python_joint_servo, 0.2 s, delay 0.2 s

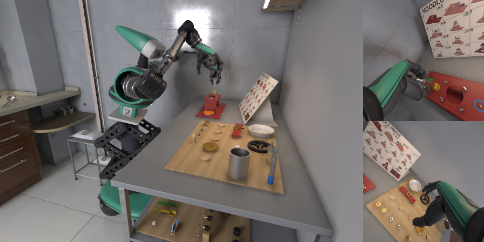R joints 117 62 -54 114 -97 105 -133, 471 -238 329, 5 0 -100, 100 0 5, 79, tips 15 0 124, 24 93 126, 7 94 125, -10 40 66, -21 39 60. L joints 147 51 -117 109 80 -85 85, 558 233 195, 0 -1 -100, -85 -53 0, 25, tips 15 -27 124, 24 -67 126, 6 -67 125, -10 -40 66, -21 -39 59. Torso joints 160. Base. Camera 387 -1265 447, -5 94 -35, 100 5 0
right.servo_j([2.042, 1.074, -0.951, 1.983, -1.692, 1.839, -2.319])
right.gripper.move(0.079)
right.move_thumb(0.015, 0.000, 0.124)
right.move_index(0.024, 0.093, 0.126)
right.move_middle(0.007, 0.094, 0.125)
right.move_ring(-0.010, 0.040, 0.066)
right.move_little(-0.021, 0.039, 0.060)
left.servo_j([2.568, 0.896, -2.047, 1.902, 1.404, -1.484, 1.482])
left.gripper.move(0.025)
left.move_thumb(0.015, -0.027, 0.124)
left.move_index(0.024, -0.067, 0.126)
left.move_middle(0.006, -0.067, 0.125)
left.move_ring(-0.010, -0.040, 0.066)
left.move_little(-0.021, -0.039, 0.059)
torso.move(0.160)
base.move(0.000, 0.000, 0.000)

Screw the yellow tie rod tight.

right.servo_j([2.043, 1.073, -0.950, 1.983, -1.691, 1.840, -2.318])
right.move_index(0.024, 0.094, 0.125)
left.servo_j([2.486, 0.578, -2.065, 1.574, 1.611, -1.901, 2.194])
left.gripper.move(0.014)
left.move_thumb(0.015, -0.032, 0.124)
left.move_index(0.024, -0.060, 0.126)
left.move_middle(0.006, -0.062, 0.125)
